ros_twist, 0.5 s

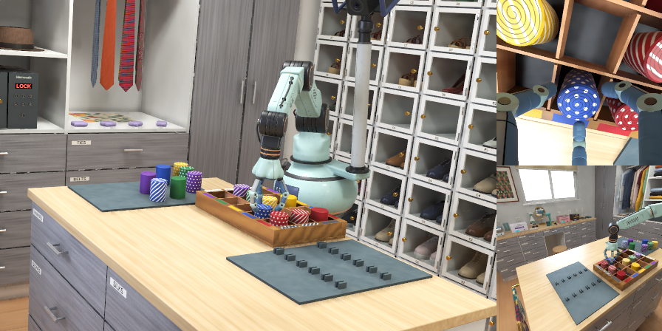R 494 409 84, 0 -1 -100, 27 96 -1, 63, tips 0 -40 147, 34 20 147, -34 20 146. Base. Camera 1680 1922 601, -58 -79 -20, -81 57 10

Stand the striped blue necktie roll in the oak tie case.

twist: {linear: {x: 0.060, y: -0.144, z: 0.077}, angular: {x: 0.00, y: -0.01, z: 0.10}}
gripper: {position: 0.063}
thumb: {thumb_x: 0.000, thumb_y: 0.000, thumb_z: 0.000}
index: {index_x: 0.000, index_y: 0.000, index_z: 0.000}
middle: {middle_x: 0.000, middle_y: 0.000, middle_z: 0.000}
cmd_vel: {linear: {x: 0.000, y: 0.000}, angular: {z: 0.000}}
